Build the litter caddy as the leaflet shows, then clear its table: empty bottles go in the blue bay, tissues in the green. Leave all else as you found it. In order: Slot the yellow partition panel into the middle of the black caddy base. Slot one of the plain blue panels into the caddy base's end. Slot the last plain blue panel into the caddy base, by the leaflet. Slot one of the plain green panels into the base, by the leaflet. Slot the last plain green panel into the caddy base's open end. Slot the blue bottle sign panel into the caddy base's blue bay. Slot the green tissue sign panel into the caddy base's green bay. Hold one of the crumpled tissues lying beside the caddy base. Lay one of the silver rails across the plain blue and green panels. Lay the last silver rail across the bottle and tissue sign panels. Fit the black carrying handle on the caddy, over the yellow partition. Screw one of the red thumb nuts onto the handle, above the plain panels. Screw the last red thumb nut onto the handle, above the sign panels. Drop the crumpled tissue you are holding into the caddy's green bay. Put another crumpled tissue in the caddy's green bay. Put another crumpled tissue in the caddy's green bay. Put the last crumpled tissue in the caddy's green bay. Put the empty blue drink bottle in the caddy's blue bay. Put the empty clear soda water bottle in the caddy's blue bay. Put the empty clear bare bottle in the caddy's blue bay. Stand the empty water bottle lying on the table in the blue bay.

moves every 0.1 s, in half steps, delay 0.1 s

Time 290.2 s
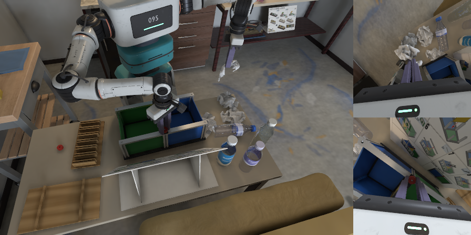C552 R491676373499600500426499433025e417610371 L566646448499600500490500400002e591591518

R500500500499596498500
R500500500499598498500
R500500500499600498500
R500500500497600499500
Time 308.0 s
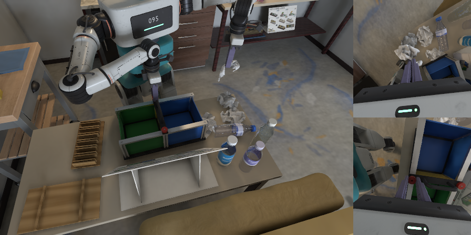C552 R478672419500600500529500404026e420612371 L566646448499600500490500400002e591591518

R500508500
R500510500
R500510500
R500508500
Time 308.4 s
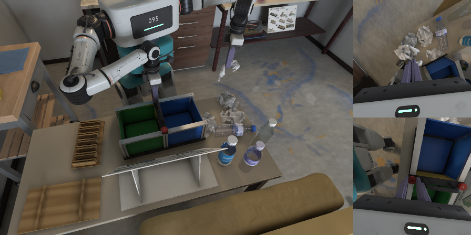C552 R478674419500600500529500404026e420613371 L566646448499600500490500400002e591591518

hold
R500500500
hold
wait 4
R500502500502516499500
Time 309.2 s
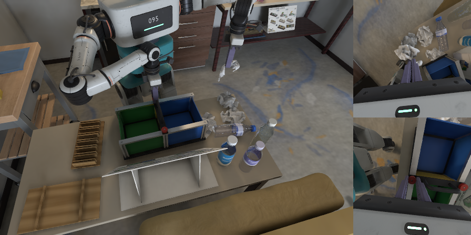C552 R478675418500600500529500404026e420614371 L566646448499600500490500400002e591591518

R500504500502534499500
R500504500500554500500
R500504500500572500500
R500504500500588500500
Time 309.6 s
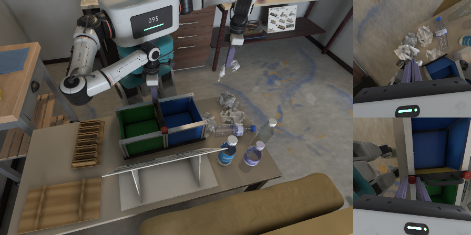C552 R478675418500600500498500400026e420614372 L566646448499600500490499400002e591591518

R500504500500598500500
R500504500500602500500
R500504500500602500500
R500504500500602500500
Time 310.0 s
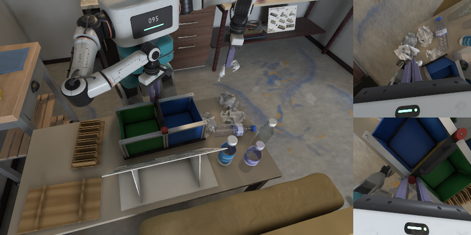C552 R478675418500600500432500427026e420616372 L566646448499600500490500400002e591591518

R500504500500604500500
R500504500500604500500
R500504500500602500500
R500504500500602500500
